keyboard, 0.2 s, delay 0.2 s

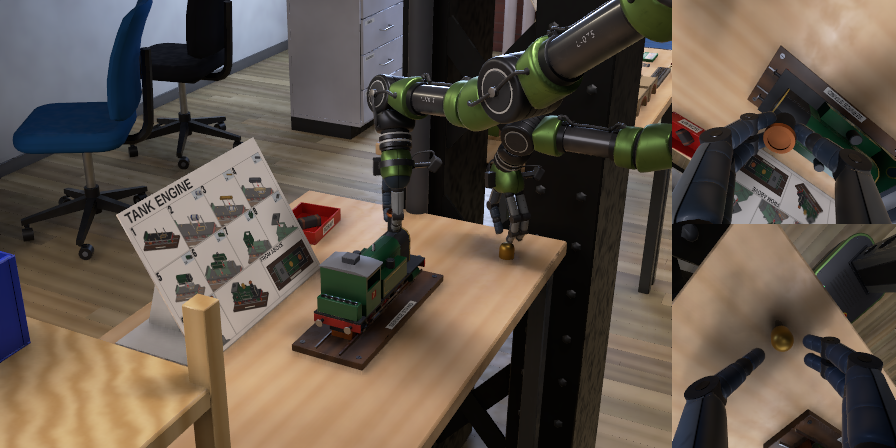R 341 846 1770, 5 99 -12, 38 -14 -91, 42, tips 0 -30 146, 12 29 147, -12 29 147. L 98 747 1620, 0 99 15, 5 15 -99, 17, tips 0 18 144, 12 -17 146, -12 -16 146. Base. Camera 1756, -1 42 91, 100 2 0

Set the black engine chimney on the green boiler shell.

R> x1 L> a1 w1 e24 x15
